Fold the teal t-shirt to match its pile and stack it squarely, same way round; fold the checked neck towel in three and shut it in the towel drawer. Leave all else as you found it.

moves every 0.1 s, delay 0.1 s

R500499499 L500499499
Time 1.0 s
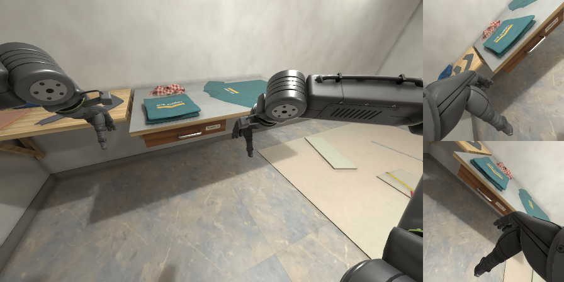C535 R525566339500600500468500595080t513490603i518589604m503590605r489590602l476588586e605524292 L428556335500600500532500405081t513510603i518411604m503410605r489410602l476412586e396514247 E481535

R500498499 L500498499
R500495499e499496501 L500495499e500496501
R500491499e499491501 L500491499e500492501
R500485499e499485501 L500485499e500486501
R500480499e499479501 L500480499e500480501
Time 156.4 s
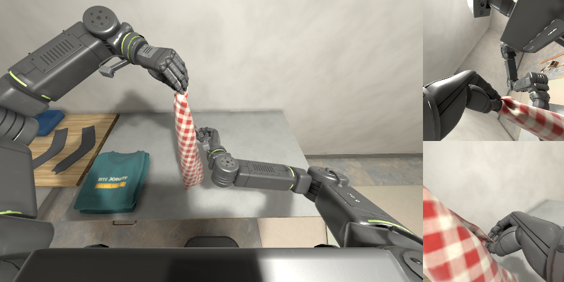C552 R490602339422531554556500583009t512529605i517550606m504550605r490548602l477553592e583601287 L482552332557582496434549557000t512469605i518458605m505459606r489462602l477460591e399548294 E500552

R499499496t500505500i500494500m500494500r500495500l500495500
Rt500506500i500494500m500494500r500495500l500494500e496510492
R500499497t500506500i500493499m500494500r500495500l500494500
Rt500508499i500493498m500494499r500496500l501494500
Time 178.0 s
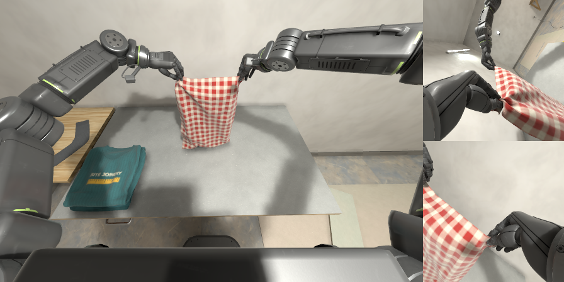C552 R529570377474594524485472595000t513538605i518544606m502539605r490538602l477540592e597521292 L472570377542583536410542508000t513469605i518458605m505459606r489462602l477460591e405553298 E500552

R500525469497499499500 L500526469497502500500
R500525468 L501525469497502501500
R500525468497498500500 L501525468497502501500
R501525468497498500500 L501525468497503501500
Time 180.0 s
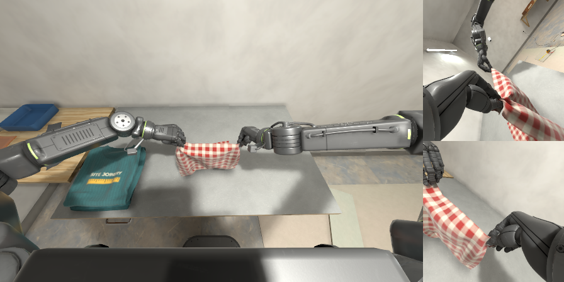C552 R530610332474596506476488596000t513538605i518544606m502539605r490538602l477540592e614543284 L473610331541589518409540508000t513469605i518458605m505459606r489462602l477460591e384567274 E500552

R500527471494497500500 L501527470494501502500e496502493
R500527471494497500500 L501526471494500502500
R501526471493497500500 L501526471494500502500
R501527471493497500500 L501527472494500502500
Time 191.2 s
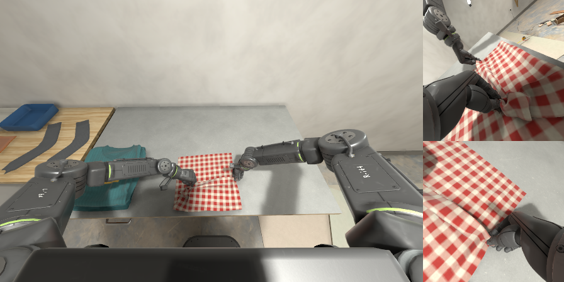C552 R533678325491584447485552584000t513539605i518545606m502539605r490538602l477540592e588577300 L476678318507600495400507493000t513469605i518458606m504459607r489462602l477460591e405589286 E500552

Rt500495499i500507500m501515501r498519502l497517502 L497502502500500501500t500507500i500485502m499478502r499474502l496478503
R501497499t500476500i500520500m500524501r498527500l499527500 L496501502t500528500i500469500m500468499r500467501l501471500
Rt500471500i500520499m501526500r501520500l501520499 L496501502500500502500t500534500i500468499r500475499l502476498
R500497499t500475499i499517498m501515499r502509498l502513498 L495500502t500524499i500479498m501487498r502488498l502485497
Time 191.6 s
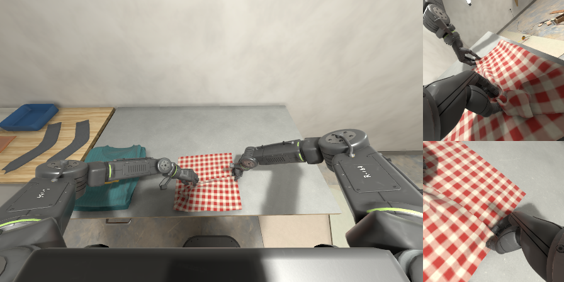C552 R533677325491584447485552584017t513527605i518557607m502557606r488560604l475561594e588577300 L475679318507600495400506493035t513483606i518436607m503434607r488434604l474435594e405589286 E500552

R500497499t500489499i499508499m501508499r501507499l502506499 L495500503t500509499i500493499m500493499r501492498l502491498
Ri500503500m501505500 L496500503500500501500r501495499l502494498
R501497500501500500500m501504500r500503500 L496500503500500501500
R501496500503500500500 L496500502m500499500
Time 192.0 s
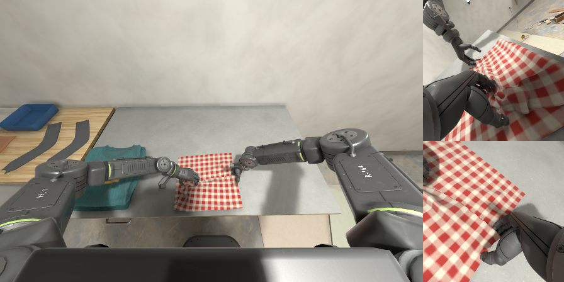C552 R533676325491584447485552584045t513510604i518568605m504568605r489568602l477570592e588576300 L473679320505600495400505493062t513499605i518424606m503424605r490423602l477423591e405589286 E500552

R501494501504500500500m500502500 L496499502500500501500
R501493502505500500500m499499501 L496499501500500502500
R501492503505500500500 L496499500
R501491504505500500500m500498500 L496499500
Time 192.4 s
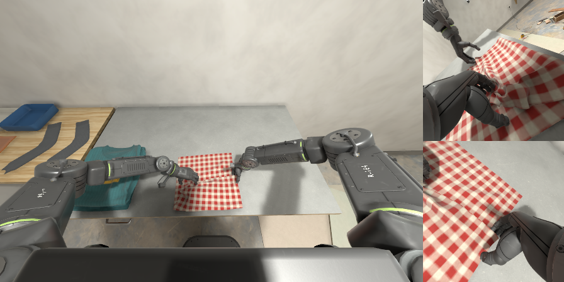C552 R533675326491586450485548586046t513510604i518569605m503570605r489569602l477570592e590575300 L472679320504600495400504493063t513499605i518424606m503423605r490423602l477422590e405589286 E500552

R501490504504500500500 L496500499
R501489505504500500500 L496499499500500501500
R501488506504500500500 L496500499
R501487506505500500500 L496499499500500502500
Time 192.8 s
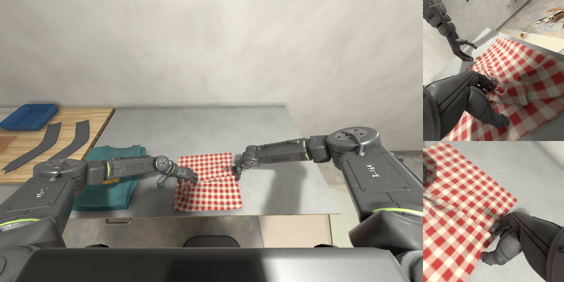C552 R534672328491589454485544589045t513510604i518569605m504568605r489569602l477570592e591574300 L471679321503600495400503493063t513499605i518424606m503423605r490423602l477422590e404588286 E500552

R501487507505500500500 L496499499
R501486507505500501500e503491501 L496499499
R501486507505500501500 L496499499500500501500
R501486507504500500500 L496499499
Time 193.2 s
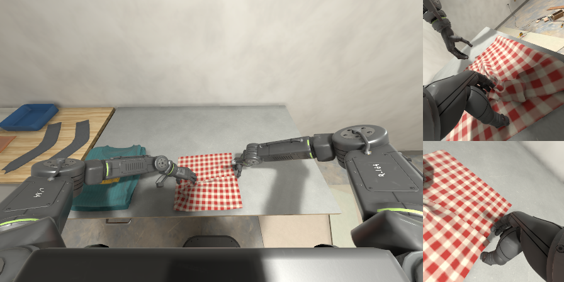C552 R534668331490591459485539591045t513510604i518569605m504568605r489569602l477570592e593572299 L469679321501600495400501493063t513499605i518424606m503423605r490423602l477422590e404588286 E500552

R501489505503500500500
hold
hold
hold
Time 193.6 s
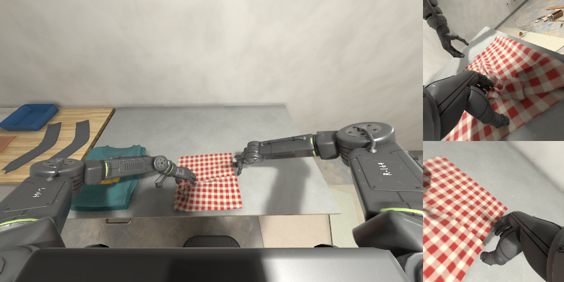C552 R534665332490592462485536592045t513510604i518569605m504568605r489569602l477570592e594569299 L468679321501600494400501493063t513499605i518424606m503423605r490423602l477422590e403588286 E500552

hold
R500495502503501499500 L499493499501500501500
R500490505507502498500 L498485500501499501500
R500485510511502498500 L495474502502497500500
R499482513513502498500 L492466504502495500500e483473500
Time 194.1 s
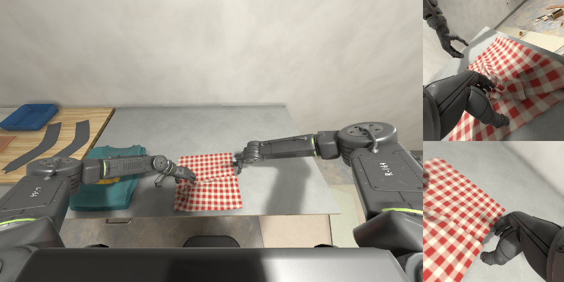C552 R534664334491594466487533593045t513510604i518569605m504568605r489569602l477570592e595569299 L468677321500600495400500493063t513499605i518424606m503423605r490423602l477422590e403586286 E500552

R499481515513502498500 L490462507502492499500
R499482516512502498500 L488461512502489499500
R500485516510502498500 L485463517502486498500
R500487515508501498500 L483465521502483497500
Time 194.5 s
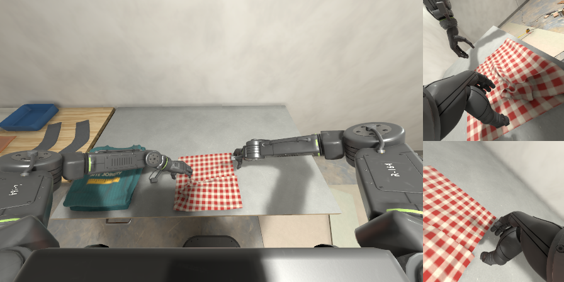C552 R534658339492597479489520597045t513510604i518569605m504568605r489568602l477570592e596568298 L465665324501600498401501484063t513499605i518424606m503423605r490423602l477422590e397578286 E500552

R500491513506501499500 L483471521501483496500
R500494509 L486477518501485497500
R500497505502500500500 L491486511
L495493506501495499500
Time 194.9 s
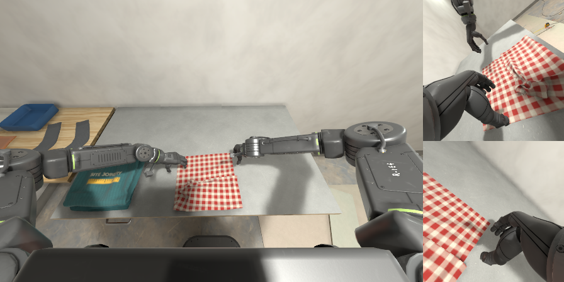C552 R534656343493599485491515598045t513510604i518569605m504568605r489568602l477570592e596568298 L460657330505600500406505467063t513499605i518424606m503423605r490423602l477422590e392572282 E500552

L499497501
hold
L501499499500500500500
hold
Lt500498500i500501500m500503500r500503500l500502501
L502502498500496500500t500492500i500507500m500508500r500508500l500508501
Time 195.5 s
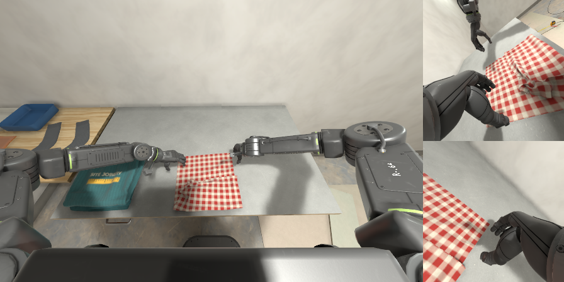C552 R534655344494599485490514599045t513510604i518569605m504568605r489568602l477570592e596568298 L459656331506600500407505465063t513499605i518424606m503423605r490423602l477422590e391571282 E500552

L503504497500492501500t500489500i500510500m500512500r500512500l500512501
L506508496500486501500t500489500i500510500m500512500r500512500l500512500
L509510494499483501500t500490500i500511500m500511500r500511500l500510500e505500506
L511511493499480500500t500490500i500505500m500505500r500505500l500505500e502515496
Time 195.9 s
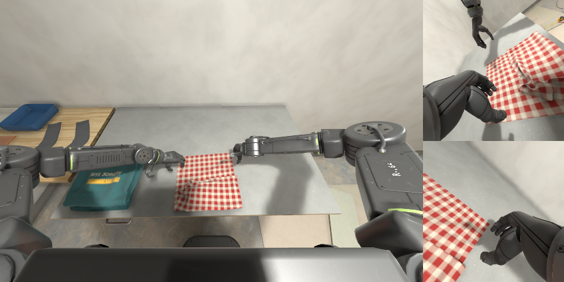C552 R534655344494599485490514599045t513510604i518569605m504568605r489568602l477570592e596568299 L460658331504600500410504456039t513487605i518434606m503437605r490436602l477436592e392570283 E500552

L512511492499478500500t500497500i500506500m500504500r500504500l500503500e499530485
L511512493500477501500t500496500
R500499499 L510512495500476501500t500495499i500505499m500503499
L509512496501476501500t500498500i500501500m500501500
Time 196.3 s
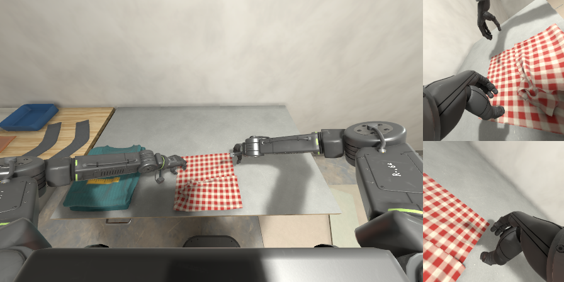C552 R534655344493599485490514599045t513510604i518569605m504568605r489568602l477570592e596568298 L463661329504600499420503439027t513481605i518441606m503442605r490441602l477440592e392576280 E500552

L509513496501476501500
L510513495501476501500i500499500
L510513494500476501500
L510512494500476501500
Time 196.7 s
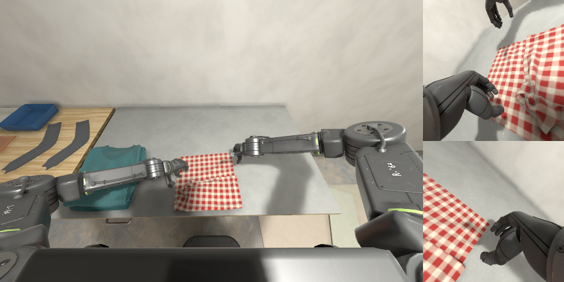C552 R534655344494599485490514599045t513510604i518569605m504568605r489568602l477570592e596568299 L466666328503600500441502419024t513479605i518442605m503443605r490442602l477440592e393588274 E500552

L510512494500476501500
L511512494500476501500
L510512494500477501500
L509511495500480501500
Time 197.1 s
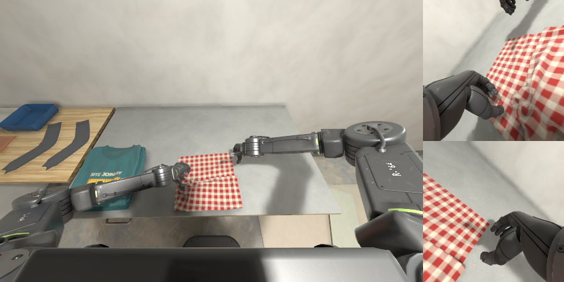C552 R534655344494599485490514599045t513510604i518568605m504568605r489568602l477570592e596568299 L470670326502600500464501407024t513479605i518442605m503443605r490442602l477440592e398597270 E500552

L507510496500484501500
L505511497
L502514498
L501515498e507505501
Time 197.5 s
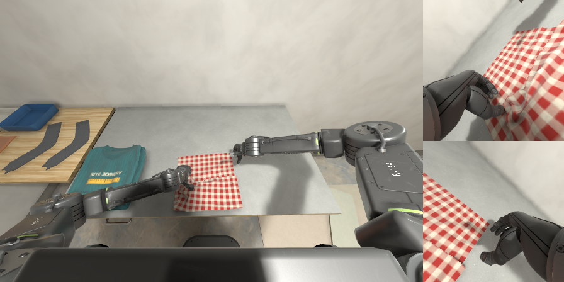C552 R534655344493599485490514599045t513510604i518569605m504568605r489568602l477570592e596568299 L472673325501600500480500402024t513479605i518442605m503443605r490442602l477440592e403604268 E500552

L500514498
L500509499
hold
hold
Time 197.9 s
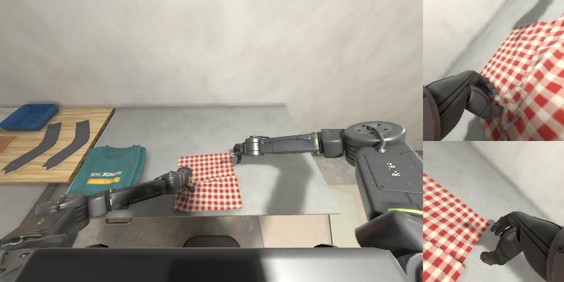C552 R534655344493599485490514599045t513510604i518569605m504568605r489568602l477570592e596568299 L472678325501600500480500402024t513479605i518442605m503443605r490442602l477440592e405605268 E500552

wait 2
L500501499
L499503499
L499504499
L499504499
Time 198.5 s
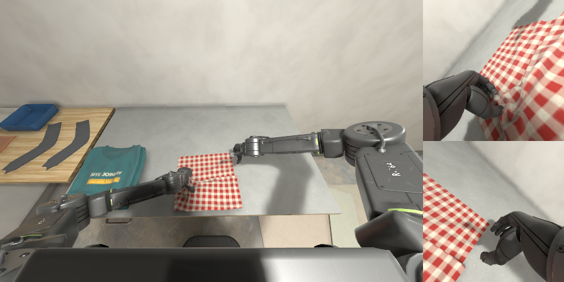C552 R534655344493599485490514599045t513510604i518569605m504568605r489568602l477570592e596568299 L472678325501600500480500402024t513479605i518442605m503443605r490442602l477440592e405605268 E500552

hold
hold
hold
hold
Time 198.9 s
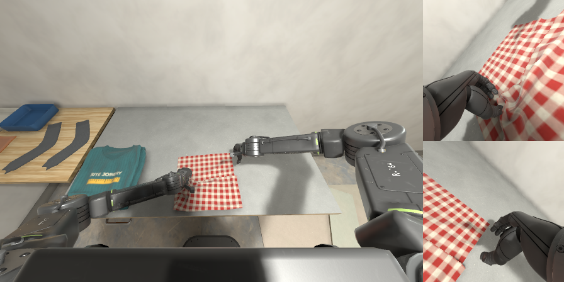C552 R534655344493599485490514599045t513510604i518569605m504568605r489568602l477570592e596568299 L471679325501600500480500402024t513479605i518442605m503443605r490442602l477440592e405606268 E500552

Lt500494500i500505500m500505500r500505500l500505500
hold
L500499498t500494500i500505500m500506500r500505500l500505500
Lt500494500i500505500m500506500r500505500l500505500
Lt500495500i500505500m500506500r500505500l500505500
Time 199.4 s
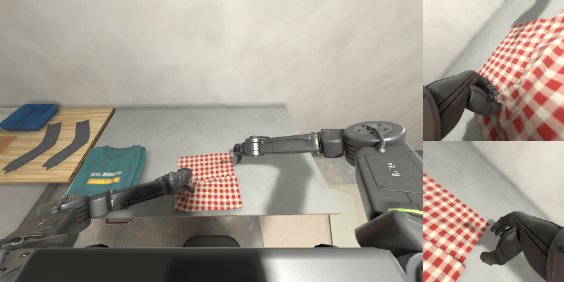C552 R534655344493599485490514599045t513510604i518569605m504568605r489568602l477570592e596568299 L471679325501600500480500402013t513473605i518448605m503449606r490447602l477445592e405606268 E500552

Lt500495500i500505500m500506500r500505500l500505500
L500500499t500494500i500506500m500506500r500505500l500505500
Lt500494500i500506500m500506500r500505500l500505500
Lt500494499i500506499m500506499r500506500l500505500
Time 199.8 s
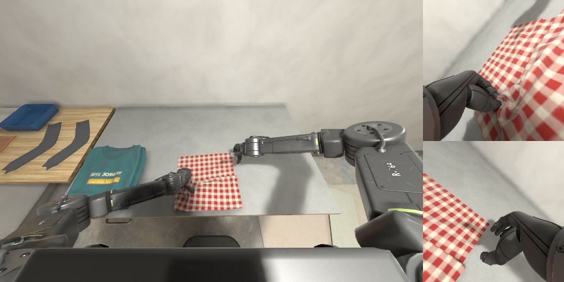C552 R534655344493599485490514599045t513510604i518569605m504568605r489568602l477570592e596568299 L471679325501600500480500402000t513467605i518454606m503456606r490454602l477452592e405606268 E500552

Lt500493499i500507498m500505499r500506500l500505500
Li500505499m500501500r500505500l500506500
Lt501483494i499510497m501503498
Lt503470486i498518492m501508495
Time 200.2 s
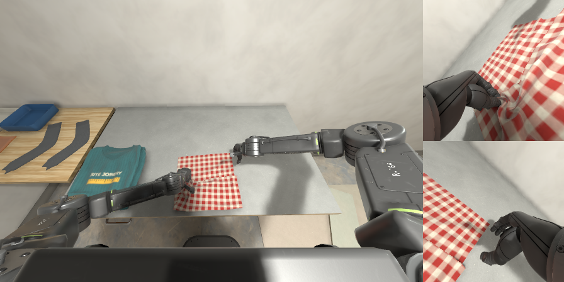C552 R534655344493599485490514599045t513510604i518569605m504568605r489568602l477570592e596568299 L471679325501600500480500402000t513466606i518455606m503460606r490460603l476458592e405606268 E500552

Lt505462479i497523489m501511494
hold
hold
hold
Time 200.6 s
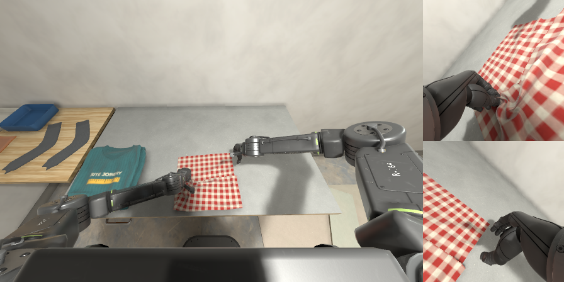C552 R534655344493599485490514599045t513510604i518569605m504568605r489568602l477570592e596568299 L471679325501600500480500402000t512462605i518455606m504463604r490461603l477460592e405606268 E500552

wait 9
L497497499499500500500
L495495499
L491491499497500500500
L488487499496500500500
L487485499494500500500
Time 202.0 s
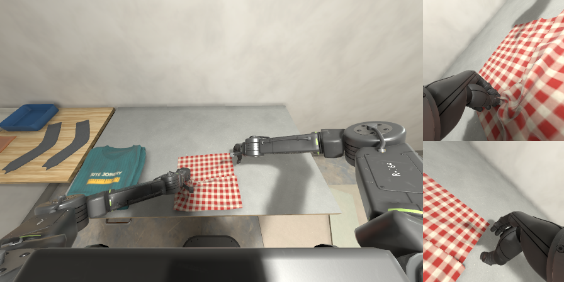C552 R534655344493599485490514599045t513510604i518569605m504568605r489568602l477570592e596568299 L470678325501600499480499402000t512462605i518455606m504463604r490461603l477460592e404605268 E500552

L486484498494499500500
L487483497493498500500
L487483496492497500500
L489483494491497501500
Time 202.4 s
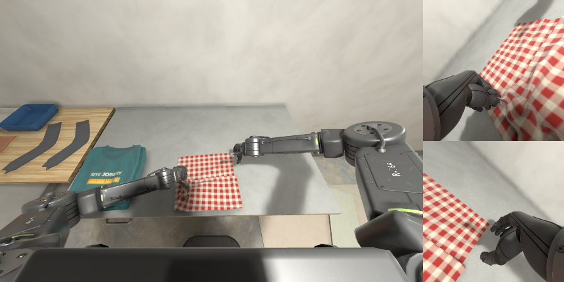C552 R534655344493599485490514599045t513510604i518569605m504568605r489568602l477570592e596568299 L466674324501600493481493402000t512462605i518455606m504463604r490461603l477460592e400600269 E500552

L489483494491496501500
L491485494492496501500
L493488495493496501500
L496492496
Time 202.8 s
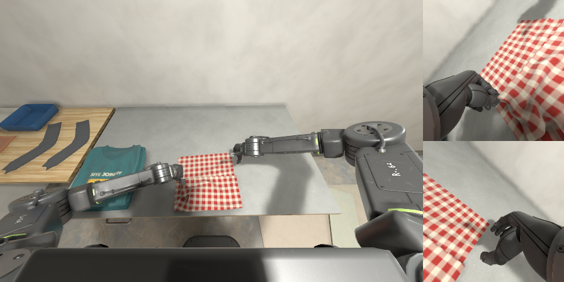C552 R534655344493599485490514599045t513510604i518569605m504568605r489568602l477570592e596568299 L462669322501599483485484402000t512462605i518455606m504463604r490461603l477460592e397597269 E500552

hold
L499498498
hold
L500499499
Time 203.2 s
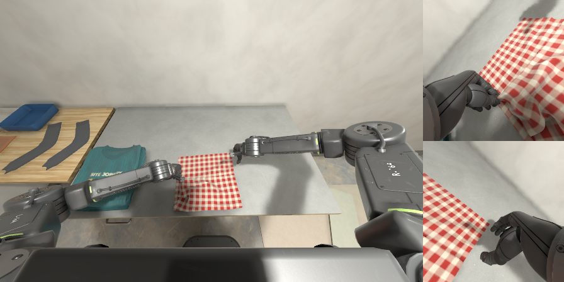C552 R534655344493599485490514599045t513510604i518569605m504568605r489568602l477570592e596568299 L461667321500598479487480403000t512462605i518455606m504463605r490461603l477460592e396595270 E500552

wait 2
L500496499499500500500
L501493499498499500500
L501488499496498500500
L502485499495498500500
L502482499494498500500e500491510
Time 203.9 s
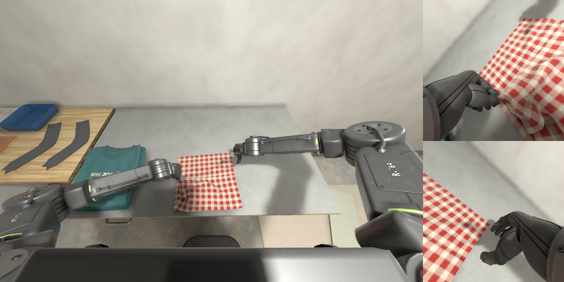C552 R534655344494599485490514599045t513510604i518569605m504568605r489568602l477570592e596568299 L461665321501597478488478403000t512462605i518455606m504463605r490461603l477460592e396595270 E500552

L502481499493498500500
L502480498493498501500
L503480498493498501500
L504480498494499501500
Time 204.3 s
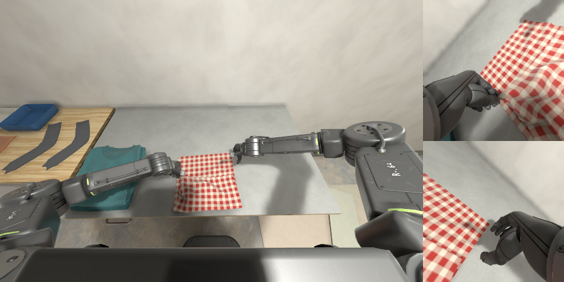C552 R534656344494599485490514599045t513510604i518569605m504568605r489568602l477570592e596568299 L462660321501596471490471405000t512462605i518455606m504463605r490461603l477460592e396592273 E500552

L505481498494499500500
L504484498495499500500
L503487498496499500500e502492510
L502492499
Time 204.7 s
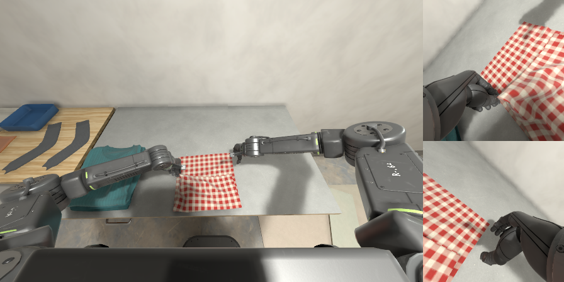C552 R534656344494599485490514599045t513510604i518569605m504568605r489568602l477570592e596568299 L463654320501594465492465407000t512462605i518455606m504463605r490461603l477460592e396591275 E500552

hold
L501498499499500500500
hold
hold
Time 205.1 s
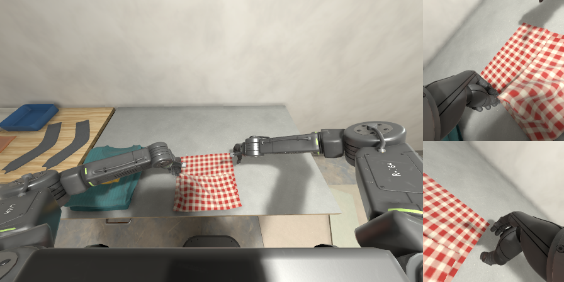C552 R534655344493599485490514599045t513510604i518569605m504568605r489568602l477570592e596568299 L464652320501593463492463407000t512462605i518455606m504463605r490461603l477460592e396589277 E500552

hold
hold
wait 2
L499503499
L498508499499500500500
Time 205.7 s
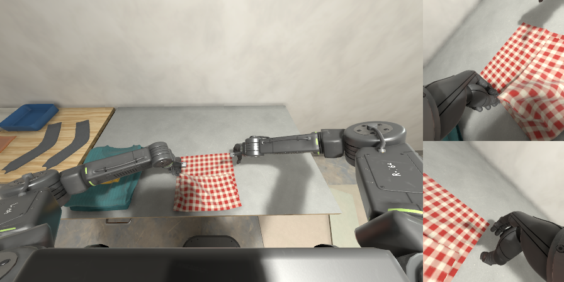C552 R534655344493599485490514599045t513510604i518569605m504568605r489568602l477570592e596568299 L464652320501593462492463408000t512462605i518455606m504463605r490461603l477460592e396589277 E500552

L497515500498500501500
L497520500497499501500
L496523501496499501500
L496524500496499500500
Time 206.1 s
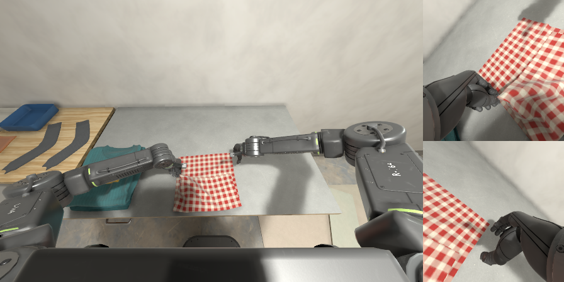C552 R534655344494599485490514599045t513510604i518568605m504568605r489568602l477570592e596568299 L463656320501592460493460408000t512462605i518455606m504463605r490461603l477460592e397590277 E500552

L496524500496499500500
L496524501497499500500
L495523503497498501500
L495523504497498501500
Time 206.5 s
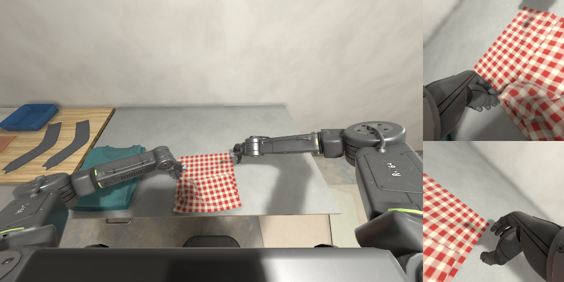C552 R534655344494599485490514599045t513510604i518569605m504568605r489568602l477570592e596568299 L462664321501590456494456410000t512462605i518455606m504463605r490461603l477460592e399593277 E500552

L495522507497497501500
L495522509497497501500
L495522511497497502500
L495521512497497502500
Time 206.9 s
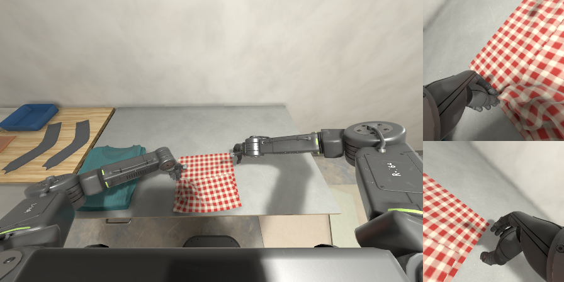C552 R534655344494599485490514599045t513510604i518569605m504568605r489568602l477570592e596568299 L460671323502588453497453412000t512461605i518455606m504463605r490461603l477460592e402595278 E500552

L496518511498497502500
L497513509
L498508506499499501500
hold
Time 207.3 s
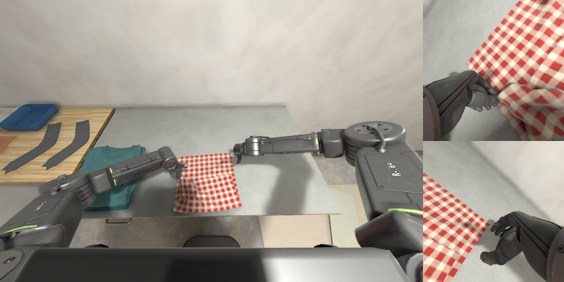C552 R534655344494599485490514599045t513510604i518568605m504568605r489568602l477570592e596568298 L459677327501587450500450413000t512461605i518455606m504463605r490461603l477460592e406598280 E500552

hold
hold
hold
R497505495501499499500t500503500i500497500m500497500r500497500l500498500
R494511490502498499500t500509500i500492500m500492500r500492500l500493500
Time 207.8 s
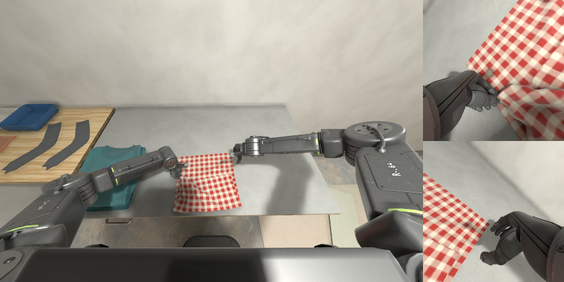C552 R534655344494599485490514599045t513510604i518568605m504568605r489568602l477570592e596568299 L459678327501586450500450414000t512461605i518455606m504463605r490461603l477460592e407598280 E500552

R489521483503495498500t500505500i500490500m500495500r500495500l500490500e492515501
R486528478504494497500t500504500i500495500m500495500r500495500l500497500e488521501
R484533474504493497500t500503500i500496500m500496500r500495500l500497500e486526500
R483535472504493497500e486528498
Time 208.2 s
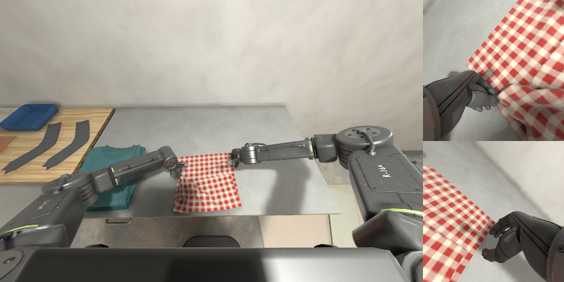C552 R531662339497599488486511598031t513517604i518560605m504561605r489561602l477562592e594571299 L459678327501586450500450414000t512461605i518455606m504463605r490461603l477460592e407598280 E500552

R485530475504493497500t500503500
R487525480504494498500i500498500
R492521487t500509498i500495498m500497499
R496519493t499500500i500499500m499500500
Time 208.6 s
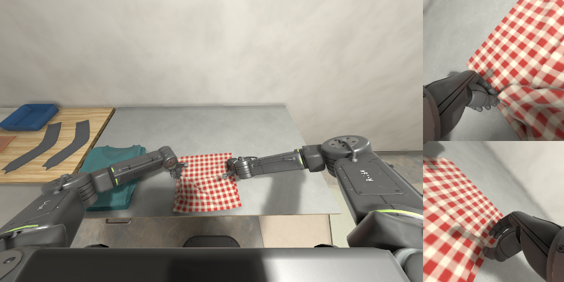C552 R526672332500600492479508597024t513520604i518557605m504558605r489558602l477560592e590580298 L459678327501587450500450413000t512461605i518455606m504463605r490461603l477460592e407598280 E500552

R499516497t500499500i500502500
R500513498t500497501m500501501
R500508499
hold
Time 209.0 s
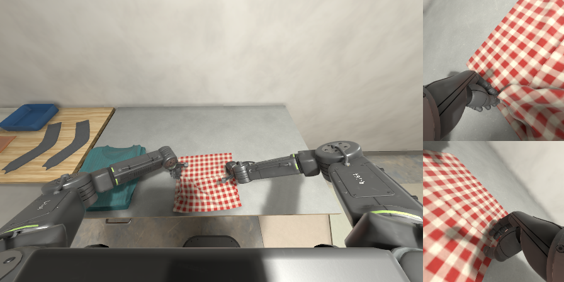C552 R526677331500600493478507597024t513521604i518557605m503558605r489558602l477560592e588584297 L459678327501586450500450414000t512461605i518455606m504463605r490461603l477460592e407598280 E500552

hold
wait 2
R500502500501500500500
R499505501
R498507501502500500500
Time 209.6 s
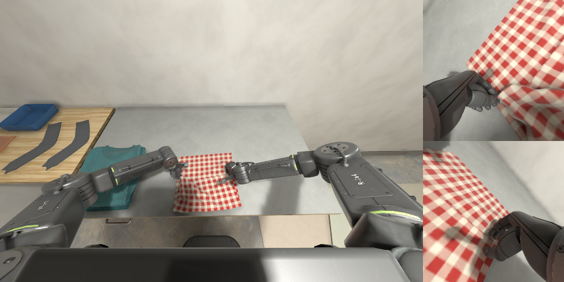C552 R526678331500600493478507597024t513521604i518557605m503558606r489558602l477560592e588585297 L459678327501586450500450414000t512461605i518455606m504463605r490461603l477460592e407598280 E500552

R499506501
hold
hold
hold
